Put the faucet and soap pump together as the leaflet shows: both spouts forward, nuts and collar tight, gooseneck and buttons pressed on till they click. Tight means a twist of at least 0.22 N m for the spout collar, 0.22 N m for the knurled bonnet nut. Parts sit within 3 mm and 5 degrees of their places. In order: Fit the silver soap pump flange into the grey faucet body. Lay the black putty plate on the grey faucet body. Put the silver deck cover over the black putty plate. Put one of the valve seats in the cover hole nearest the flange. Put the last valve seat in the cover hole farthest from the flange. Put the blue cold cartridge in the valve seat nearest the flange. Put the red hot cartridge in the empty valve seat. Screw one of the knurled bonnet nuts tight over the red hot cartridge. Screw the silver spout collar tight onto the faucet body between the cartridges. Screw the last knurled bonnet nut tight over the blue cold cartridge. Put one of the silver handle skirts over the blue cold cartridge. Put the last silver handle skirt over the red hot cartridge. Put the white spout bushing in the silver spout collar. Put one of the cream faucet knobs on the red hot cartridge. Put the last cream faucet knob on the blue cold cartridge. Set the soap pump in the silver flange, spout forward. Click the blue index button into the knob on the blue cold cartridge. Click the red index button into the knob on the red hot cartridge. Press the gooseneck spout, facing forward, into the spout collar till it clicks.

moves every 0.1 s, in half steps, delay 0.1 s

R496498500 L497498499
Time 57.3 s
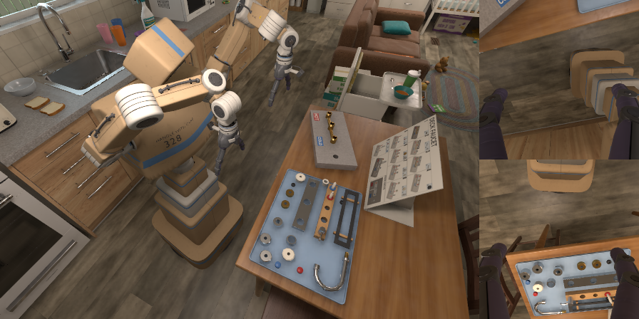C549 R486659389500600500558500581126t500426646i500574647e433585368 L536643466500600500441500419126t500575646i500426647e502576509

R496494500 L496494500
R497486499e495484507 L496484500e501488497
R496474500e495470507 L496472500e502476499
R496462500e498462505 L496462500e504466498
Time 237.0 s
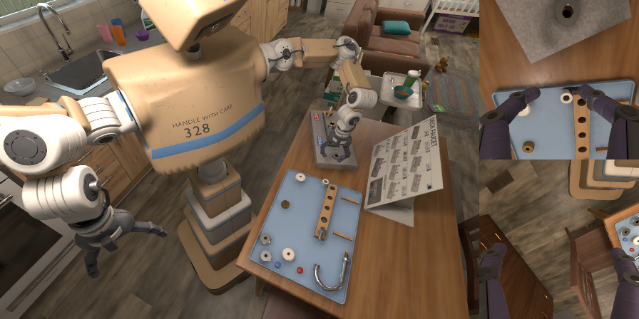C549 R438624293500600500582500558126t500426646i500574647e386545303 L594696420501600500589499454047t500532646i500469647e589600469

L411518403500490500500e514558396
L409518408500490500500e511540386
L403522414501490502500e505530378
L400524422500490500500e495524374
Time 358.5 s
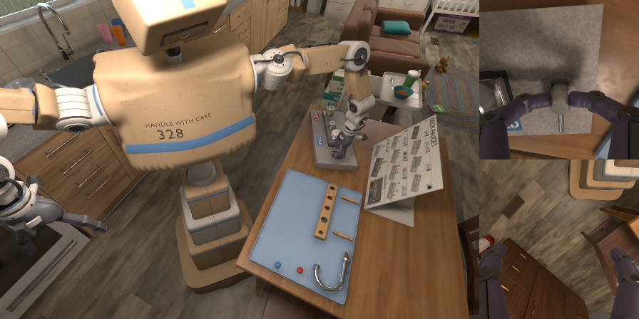C549 R400624299500600500594500535126t500426646i500574647e352546322 L612712443496600501489501401017t500518629i500484630e588591446

Lt500494498i500510495
Lt500499499i500503499
Lt500502500i500499500
L497498499t500504500i500496500
Lt500507501i500493500
Lt500507500i500491500
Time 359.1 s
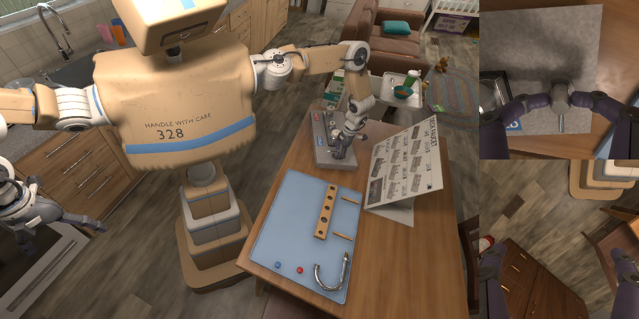C549 R400624299500600500594500535126t500426646i500574647e352546322 L612712443496600501489501401022t500521630i500482630e588591446

Lt500503500i500494500
Li500497500
hold
hold
L498488501
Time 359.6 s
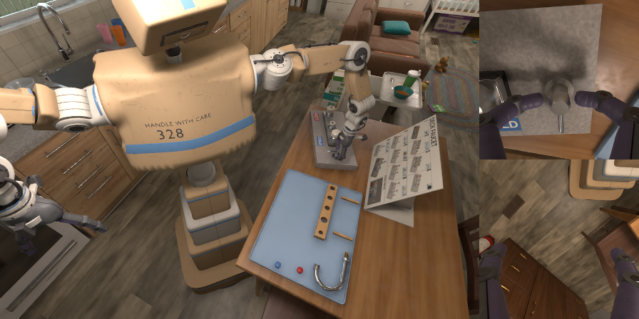C549 R400624299500600500594500535126t500426646i500574647e352546322 L612712443496600501489501401034t500525630i500475630e588592446

L498466501
L494450496
L483454479500496500500
L467468454500490500500
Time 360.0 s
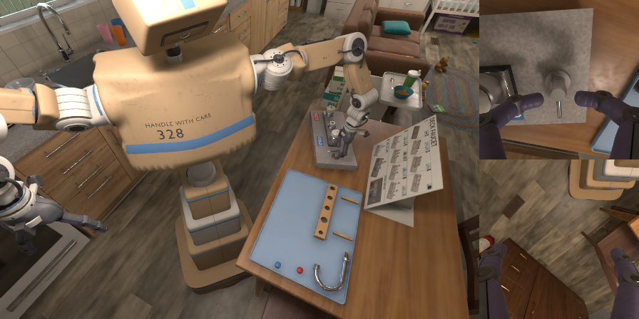C549 R400624299500600500594500535126t500426646i500574647e352546322 L612705442497600501489501401034t500525630i500475630e585588451

L447482423500484500500
L433492403500478500500
L430498396500478500500
L429498394500478500500
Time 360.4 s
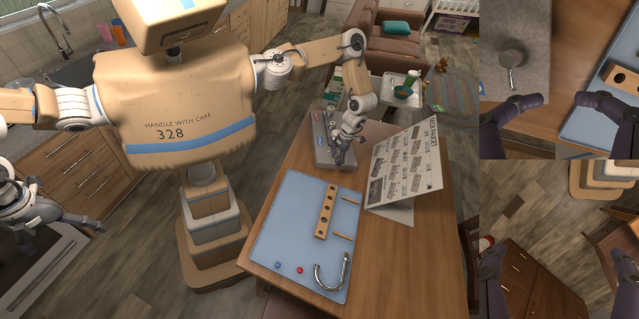C549 R400624299500600500594500535126t500426646i500574647e352546322 L600702424497600501502501400034t500525630i500475630e585587452

L427500395500478500500
L427502395500478500500
L426502393500478500500
L428504397500478500500
